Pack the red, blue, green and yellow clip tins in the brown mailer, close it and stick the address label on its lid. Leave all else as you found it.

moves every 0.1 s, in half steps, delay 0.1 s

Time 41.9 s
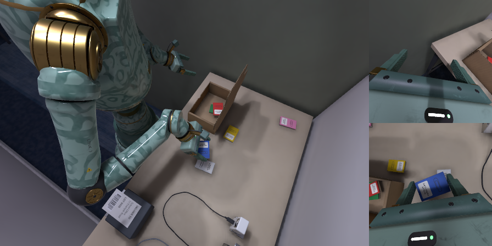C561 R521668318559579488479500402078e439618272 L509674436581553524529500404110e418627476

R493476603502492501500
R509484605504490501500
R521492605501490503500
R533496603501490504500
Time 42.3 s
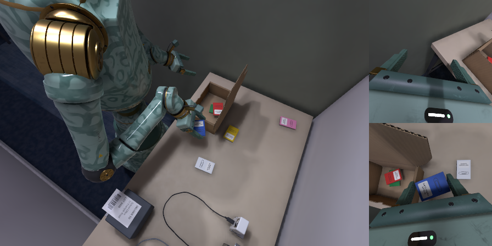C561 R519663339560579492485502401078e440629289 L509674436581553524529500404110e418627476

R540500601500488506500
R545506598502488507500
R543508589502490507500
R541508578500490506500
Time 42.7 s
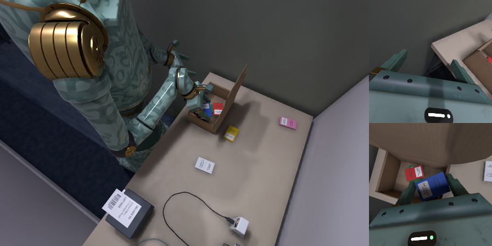C561 R528663364557582497493501400078e454635313 L509674436581553524529500404110e418627476

R531508560501492504500
R523506541501496503500
R512502521501498503500
R504500508
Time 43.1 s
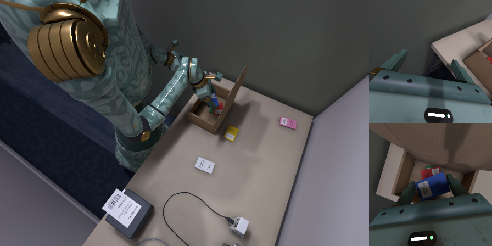C561 R534665375555584499498500400078e461635320 L509674436581553524529500404110e418627476

hold
hold
hold
R503508499
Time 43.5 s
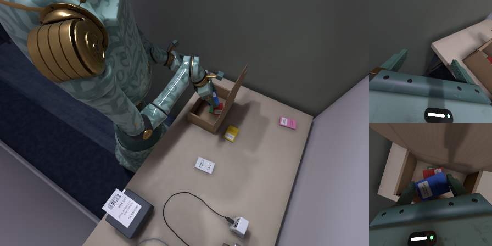C561 R535665376554584499498500400078e461635321 L509674436581553524529500404110e418627476

R507518498
R513530498500498500500
R520540498
R522548496
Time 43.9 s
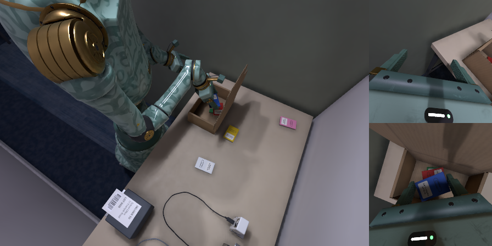C561 R537670376554584500499500400078e463634320 L509674436581553524529500404110e418627476

R520546498
R515536498
R511526499
R508516500
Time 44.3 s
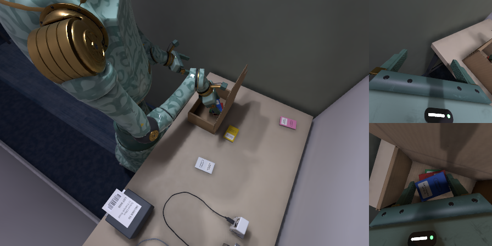C561 R541679376554584500499500400078e467633319 L509674436581553524529500404110e418627476

R504508499
R500504500
hold
hold
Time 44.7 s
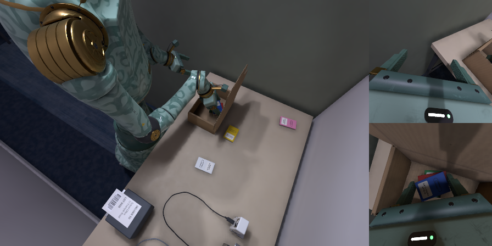C561 R542681376554584500499500400078e468633319 L509674436581553524529500404110e418627476

hold
R500500500498500499513
hold
hold
hold
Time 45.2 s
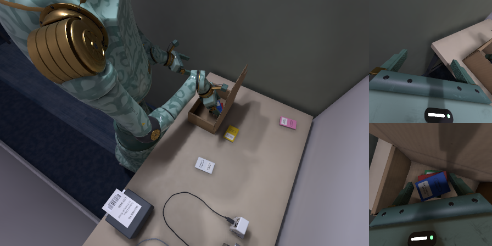C561 R542681376554584499499499400091e468633319 L509674436581553524529500404110e418627476

R498498499
R498496499
R496490499
R492478500
R484466499
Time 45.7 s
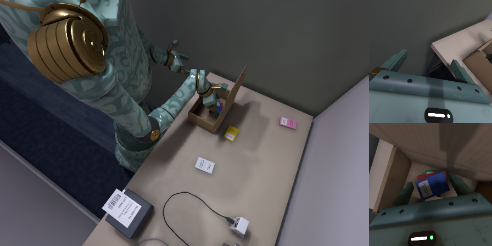C561 R541680376554584499499500400091e468633319 L509674436581553524529500404110e418627476

R479454502
R479452500
R482458498
R483468493503502499500
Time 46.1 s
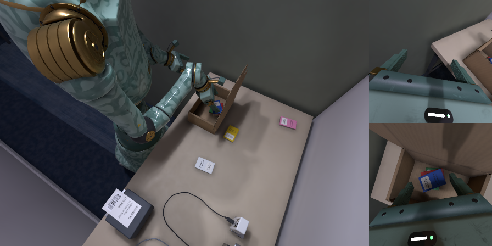C561 R537670375554584499499500400091e464634319 L509674436581553524529500404110e418627476

R483476480504506499500
R478478462506510500500e464506482
R467478444511512499500
R462480427517514499500
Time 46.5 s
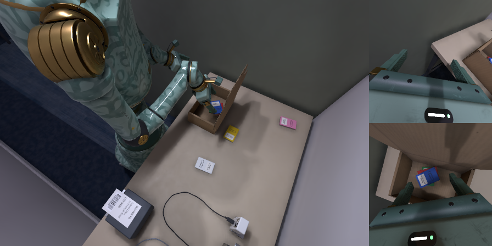C561 R533665369555584500494504400091e459635317 L509674436581553524529500404110e418627476

R459484416522516503500
R457492409528514505500
R457502409533512508500
R460512408536512513500
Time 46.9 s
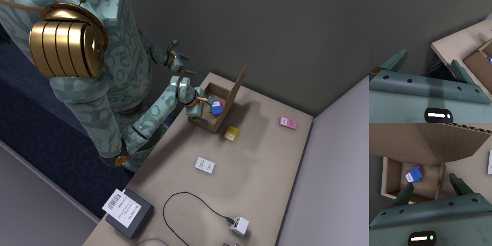C561 R523662351553584511484523404091e446633299 L509674436581553524529500404110e418627476

R462518408539512516500e448436385
R467522412541512523500e460428395
R472528416539514529500
R479532420537518535500
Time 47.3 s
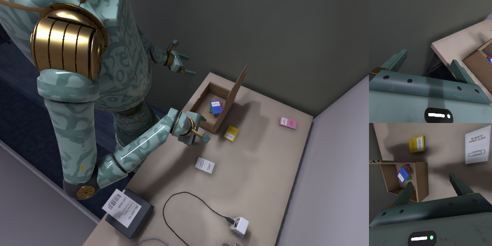C561 R515666332542585532469546417091e435620274 L509674436581553524529500404110e418627476

R489532429535520541500
R499532443532524544500
R511530457527528546500e542490486
R521528473523532547500
